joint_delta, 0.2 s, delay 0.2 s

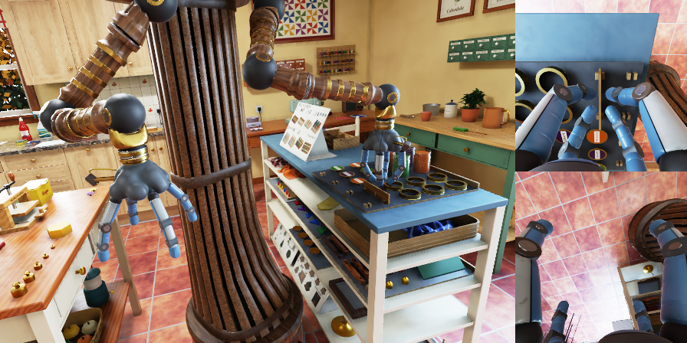R joints -62 -49 69 123 45 -98 -80, 376 -508 154, 0 0 -100, 0 100 0, 195, tips 0 -110 179, 109 0 179, 0 109 179, -109 0 179. L joints -58 61 113 104 -55 -77 50, 570 247 95, 0 0 -100, 28 -96 0, 30, tips 0 24 178, 24 0 179, 0 -25 179, -25 0 179. Torso joints 642. Base. Camera 1030 -733 505, -71 62 -33, 68 73 -9

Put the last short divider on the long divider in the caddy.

R500500500499499500500500m500500500 L511481518457515532510500t500500500i500500500m500499500r500500500 B500500500
